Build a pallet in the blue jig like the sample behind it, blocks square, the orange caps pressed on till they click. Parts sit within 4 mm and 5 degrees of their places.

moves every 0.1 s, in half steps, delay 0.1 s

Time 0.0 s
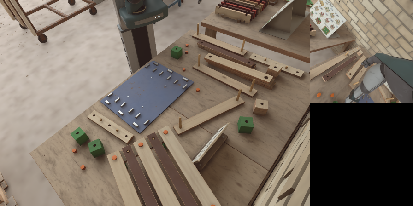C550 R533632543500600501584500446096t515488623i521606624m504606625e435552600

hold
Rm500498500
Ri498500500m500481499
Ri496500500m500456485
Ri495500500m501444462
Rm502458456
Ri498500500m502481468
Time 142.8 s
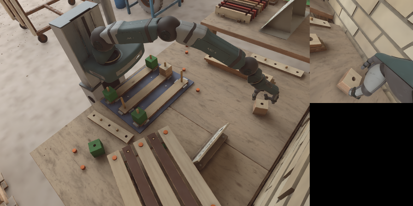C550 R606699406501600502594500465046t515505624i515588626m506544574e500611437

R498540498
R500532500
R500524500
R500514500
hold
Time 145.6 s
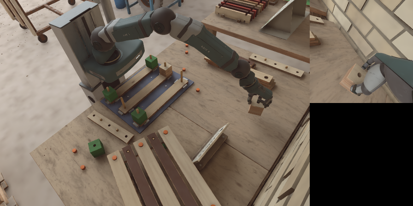C550 R594694398502600503591499458033t515514624i515579625m506545563e494598433

R420444447502514502500
R418442447502514500500
R418442447500514502500
R418442447500514502500
R418444447500514502500
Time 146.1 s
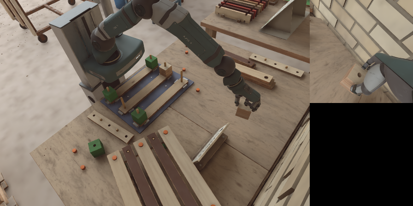C550 R574679384502600503585499448033t515514624i515579625m506545563e481579430

R420446447500514500500
R422456448500514500500
R428472453502514502500
R456504470502508502500
R482528488
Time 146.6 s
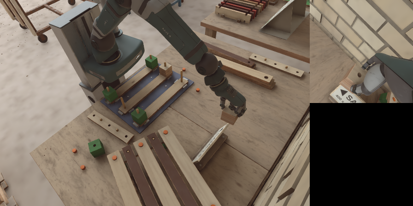C550 R554667371503600502578500437033t515514624i515579625m506545563e468568429

R497526495
hold
hold
hold
B499500501
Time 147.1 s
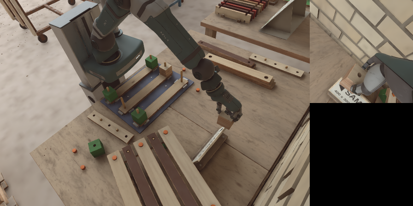C550 R552671369502600503577500436033t515514624i515578625m506545563e468569427

B493500510
B481500526
R499496506 B468499545
B458498559
R497496505 B453497567
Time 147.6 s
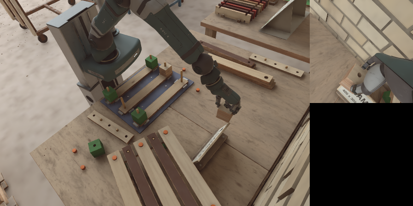C550 R553671382501600503581501441033t515514624i515579625m506545563e465569435

B452497566
B457498559
B465498547
B477499532
R503502497 B489500513
